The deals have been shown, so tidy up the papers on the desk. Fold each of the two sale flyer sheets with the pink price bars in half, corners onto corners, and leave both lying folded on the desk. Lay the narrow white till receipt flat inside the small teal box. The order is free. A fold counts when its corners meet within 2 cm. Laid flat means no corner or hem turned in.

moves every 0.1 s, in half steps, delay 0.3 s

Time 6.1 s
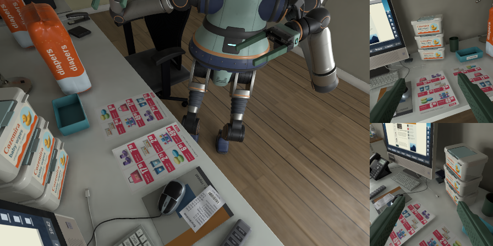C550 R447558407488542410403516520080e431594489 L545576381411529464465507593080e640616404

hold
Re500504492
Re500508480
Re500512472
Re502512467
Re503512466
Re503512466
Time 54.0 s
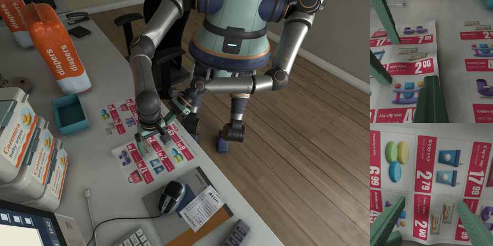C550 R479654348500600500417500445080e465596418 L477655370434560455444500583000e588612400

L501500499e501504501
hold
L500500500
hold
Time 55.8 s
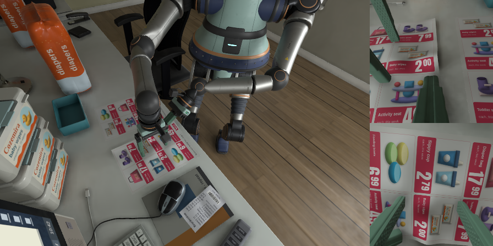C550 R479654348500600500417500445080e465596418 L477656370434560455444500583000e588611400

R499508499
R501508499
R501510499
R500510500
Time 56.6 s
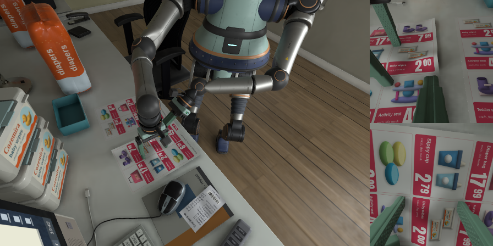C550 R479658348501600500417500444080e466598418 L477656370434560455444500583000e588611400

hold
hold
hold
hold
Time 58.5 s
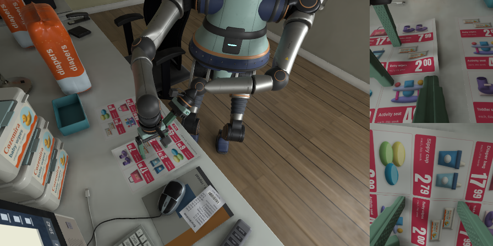C550 R479658348501600500417500445080e465598418 L477656370434560455444500583000e588611400

L494502497e496498501
L494502497e493498501
L496502499
hold
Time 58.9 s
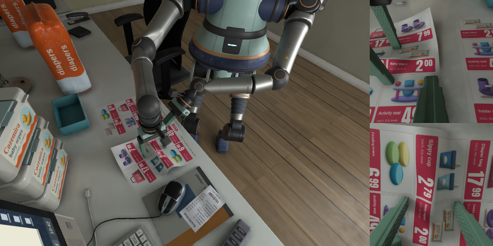C550 R479658348501600500416500445069e466598418 L477656369434560455444500583000e588610399

hold
R499506499500500500494
L496502499
R500504500500500500490 L494502497
L493502496
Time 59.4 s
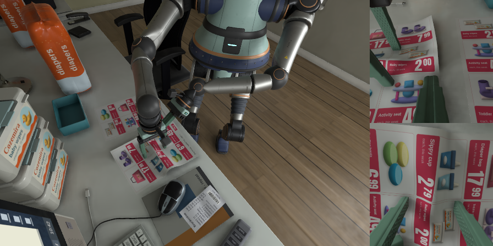C550 R479658348501600500417501445069e466598418 L476656369434560455444500583000e587610399

L493502496
hold
hold
hold
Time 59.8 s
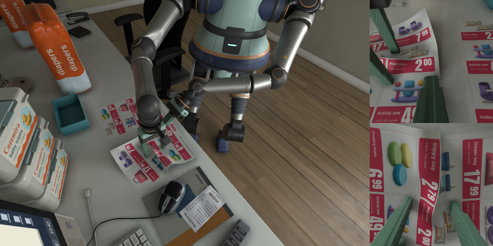C550 R479658348501600500417501445057e466598418 L475656369434560455444500583000e586610400

hold
hold
hold
R500500500500500500500
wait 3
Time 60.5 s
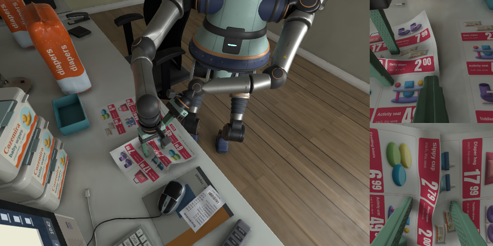C550 R479658348501600500417501445057e466598418 L475656368434560455444500583000e585610400

R500502500500500500511 L504502501
R500502500500500500523 L508502506
L511502506
R500500500 L511502506
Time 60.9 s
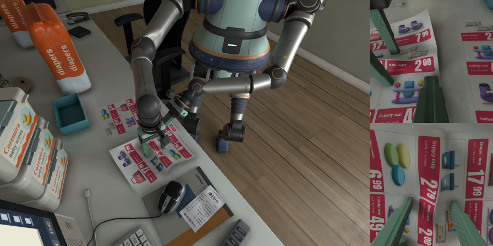C550 R479658348501600500417501445057e465598418 L475656368434560455444500583000e585610400

R499498499 L507502504
R499492499501502501500 L503502503
R493472496
R487456493500506500500
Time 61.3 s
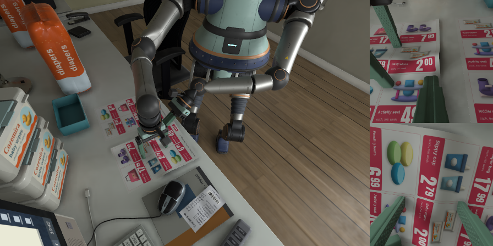C550 R479658348501600500417501445080e465598418 L477656370434560455444500583000e588610399

R486466494499518499500
R489488497500530500500
R490498499500536500500
R492500500500538500500
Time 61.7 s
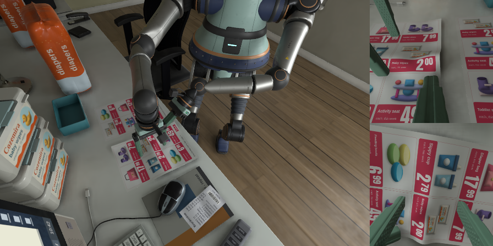C550 R477651347500600500414500448080e465595417 L477656370434560455444500583000e588611399

R490500501500538500500
R492500500500538500500
R492500500500538500500
R492500500501536501500 L500498500500500500510
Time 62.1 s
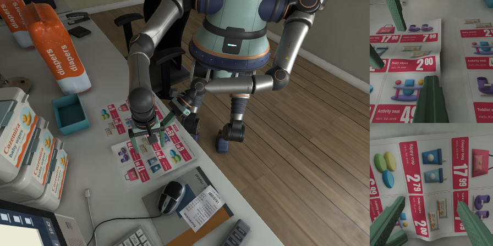C550 R475651347501600500404501473080e465594417 L477656370434560455444500583000e588611399

R489500500501536501500 L500482497500500500507
R490500499500536500500 L500466494500500500515
R492500500499538501500 L501472490
R492500500499538501500 L502488484500502500526
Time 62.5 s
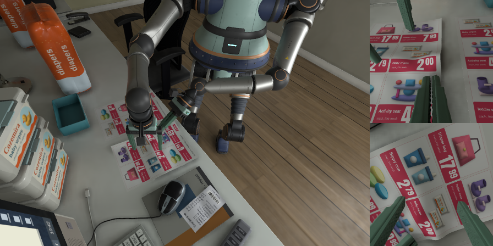C550 R473651347500600501400500501080e464594417 L478655370434560455444500583007e588611399

R490500501500536500500 L503498480
R490500501500536500500 L502500479500500500521
R492500500500538500500 L502500482
R490500499500536500500 L502500482499500501518
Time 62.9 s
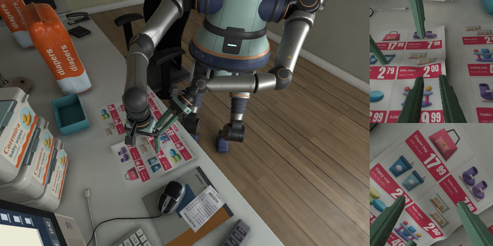C550 R471651347500600500404500529080e464594418 L478651367434560456445500583027e589608397

R490500499500536500500 L503500480
R492500500500536500500 L503500480500502500518
R492498500500538500500 L503500480
R490500501500538500500 L503500480500500500514
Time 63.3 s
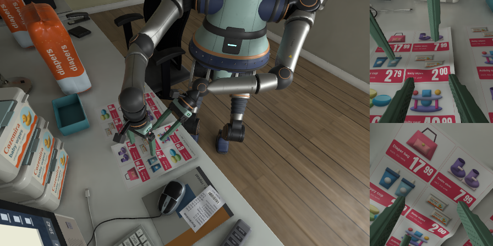C550 R468651347500600500416500554080e464594418 L478651363433560456445500583057e589607396

R490500501499536501500e503510500 L503500483500500500500
R492504500500534503500 L501500487
R496516499500522500500 L501500493
R497524500500508500500
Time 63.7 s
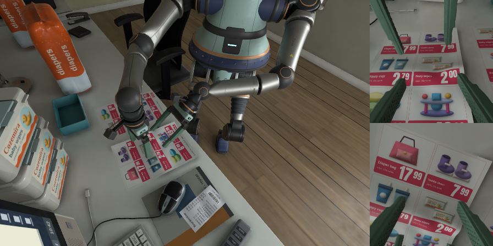C550 R466650347500600500435500576080e464594418 L479651359433560456445500584080e589606396

R499518501
hold
hold
hold
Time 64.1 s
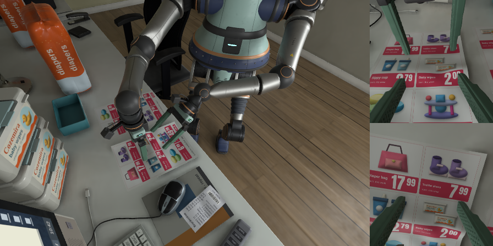C550 R465654347500600500446500584080e465596418 L479651358433560456445500584080e589605395

L500504503500504500500
L499508507500510500500
L499510507500510500500
L497510508500510500500
L499510507500508500500
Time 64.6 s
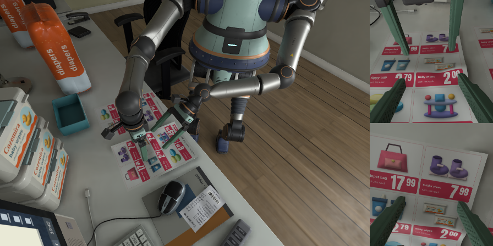C550 R465654347500600500445500584080e465597418 L479651358433560457446500584080e589605395

L500510503500504500500
L499512501
L499510501
L500510500
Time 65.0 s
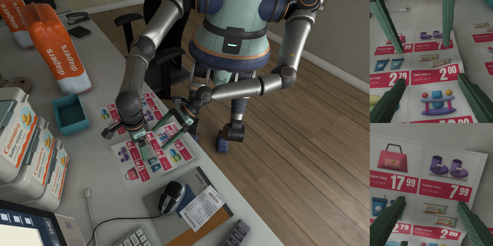C550 R465654347500600500445500584080e465597418 L479653359430560462452500588080e590605395

L500508500
L500508500
L500500500
hold
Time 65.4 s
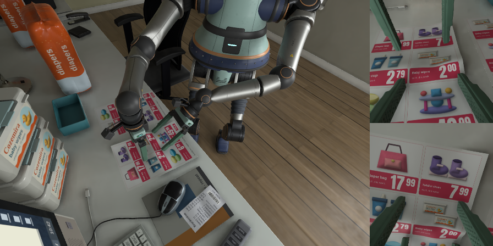C550 R465654347500600500445500584080e465597418 L479656359429560462453500588080e590606395

hold
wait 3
L500502500
L500504500
hold
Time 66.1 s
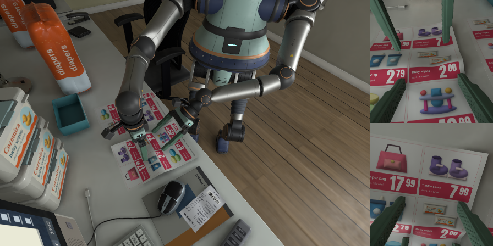C550 R465654347500600500445499584080e465597418 L479656359429560462453500588080e590606395

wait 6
R499502501500502500500
R496502504500506500500
R493504507500510500500
R491504508499510499500
R491504508499508499500
R496506504500504500500
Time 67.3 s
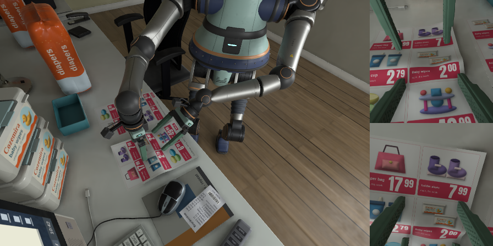C550 R465654347499600500448500585080e465597418 L479656359429560462453500588080e590606396

R499510501
R501512499
R500512500
R500510500
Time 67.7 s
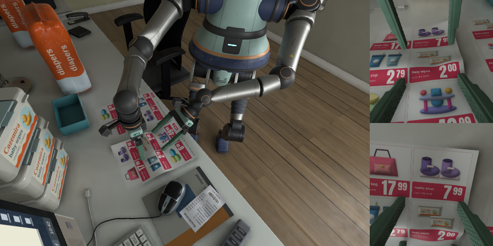C550 R464655349500600500452500588080e463598420 L479656359429560462453500588080e590606396

R500510500
R500510500
R500510500
R500500500 L500500500500500500500
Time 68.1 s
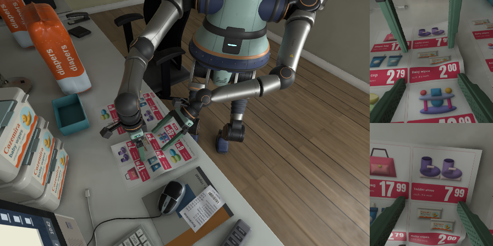C550 R464658349500600500452500588080e463599420 L479656359429560462453500588080e590606396

hold
hold
hold
hold
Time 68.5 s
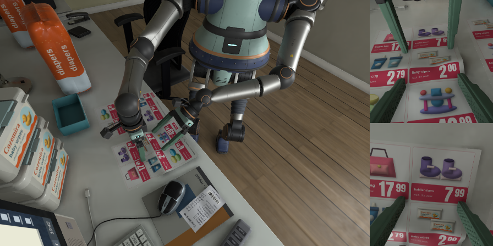C550 R464658349500600500452500588080e464599420 L479656359429560462453500588080e590606396

hold
R500502500
R500504500
hold
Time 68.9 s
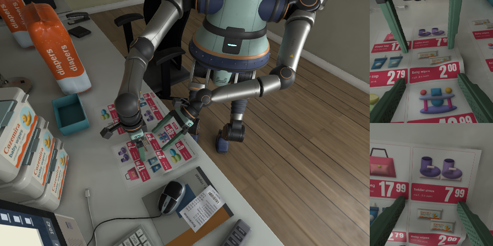C550 R464658349500600500452500588080e463599420 L479656359429560462453500588080e590606396

hold
hold
hold
hold
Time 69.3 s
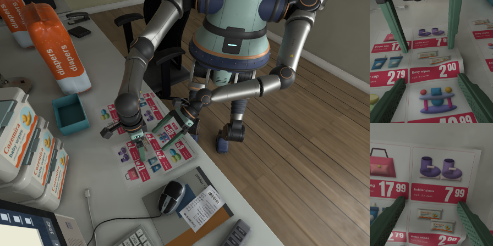C550 R464658349500600500452500588080e464599420 L479656359429560462453500588080e590606396

hold
hold
hold
L500498500501500501500
L500500500
L499506499
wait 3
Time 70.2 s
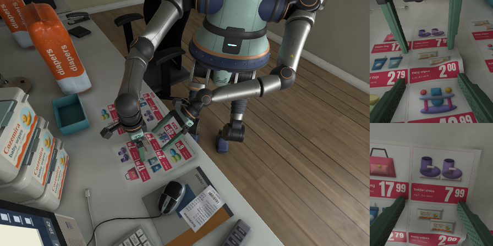C550 R464658349500600500452500588080e464599420 L479655359429559463453499588080e590606395

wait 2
R506506503
R510506507
R514506509
R517506509
R514506506
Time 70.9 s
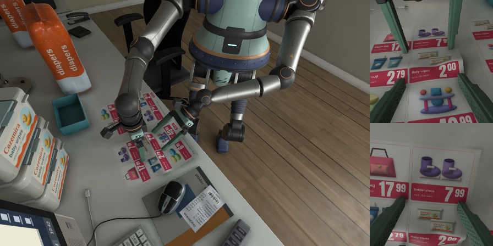C550 R464658349500600500452500588080e463599420 L478656359429559462453499588080e590607396

L500506500
hold
hold
hold
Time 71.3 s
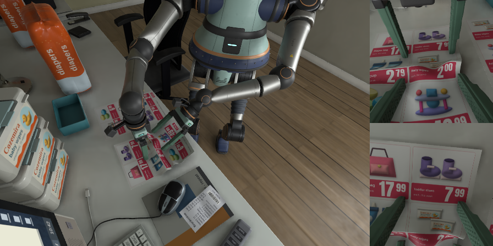C550 R466658350499600499452500588080e462601422 L478655359429559462453499588080e590607396

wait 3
R497506497
R492506494
R487506493
R487504493
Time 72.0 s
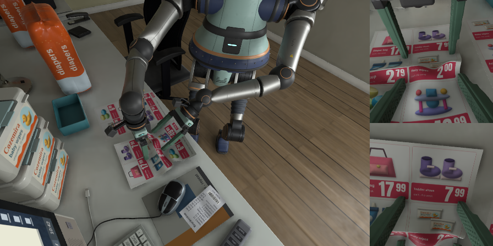C550 R466658350500600500452500588080e462601422 L478655359429559462453500588080e590607396

R490500496 L500500500
R494494497500502500490 L500492500503500500490
R499484499500502500490 L500484500501500499490
R501478501500500500490 L499478501500500500475
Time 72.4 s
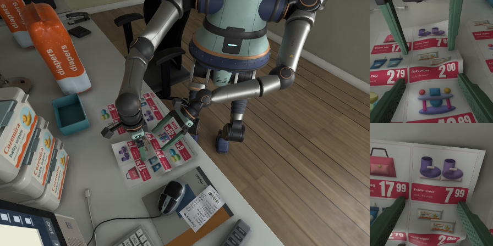C550 R464658349500600500452500588080e463599421 L478656359429559462453499588080e590607396

R499484513500498500482 L491486508
R496494524500500500465 L483496517500500500474
R494500531 L477500522
R496500530 L480500520
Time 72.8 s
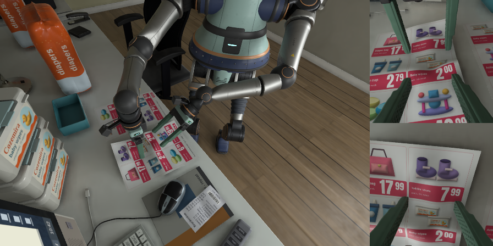C550 R464655349500600500452500588070e463598420 L478653360429560463453499588061e590605395

R498500518 L489500514
hold
hold
hold
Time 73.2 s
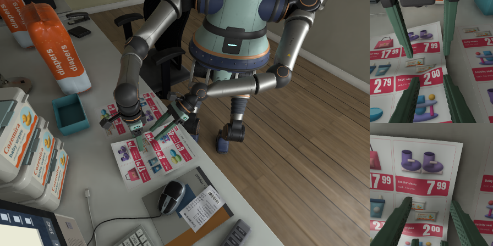C550 R463654355500600500452500588054e457601426 L474652364429560463453499588035e587606397

hold
R500502494 L500504494
R500504492 L501506490
R501508493 L501510493
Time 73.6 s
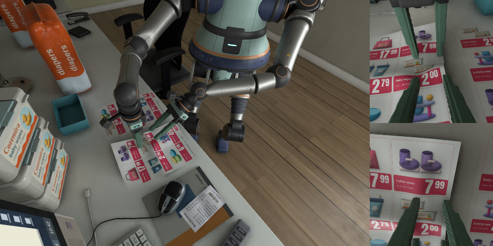C550 R463654356500600500452500588035e457602427 L474652364429560463453499588035e587606397

R500512497 L500514497
R500514500 L499514501
R500514500 L499512501
R500510500 L500510500
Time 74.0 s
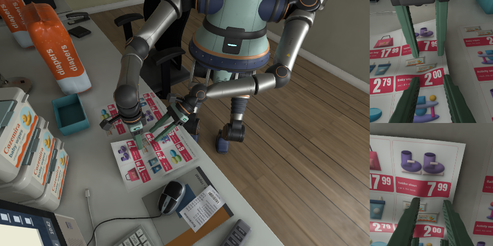C550 R463655354500600500452500588035e458601425 L474654363429560463453499588035e586606397

R500508500 L500508500
hold
hold
hold
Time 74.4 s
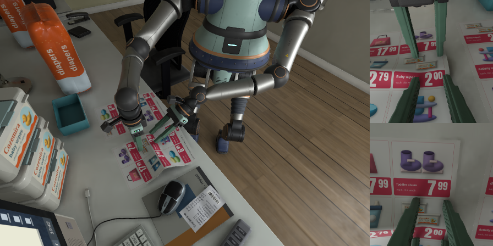C550 R463658354500600500452500588035e458602425 L474656363429559463453499588036e586607398

hold
hold
R500502500
R500500500
R500502500
R500504500
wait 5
R500504500499500499500
R500502500
R500504500499500499500
R500506500
hold
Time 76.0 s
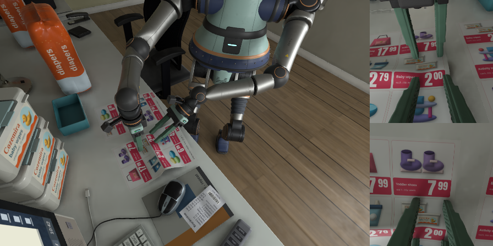C550 R463658354500600499452501588035e458602426 L474656363429559462453499588036e586607398

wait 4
R503506503
R507506504
R511506506
R514506506
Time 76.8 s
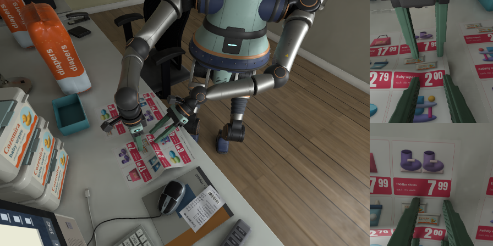C550 R463658354501600499452501588035e458602426 L474656363429559462453499588036e586607398

R511506506
hold
R503506500
hold
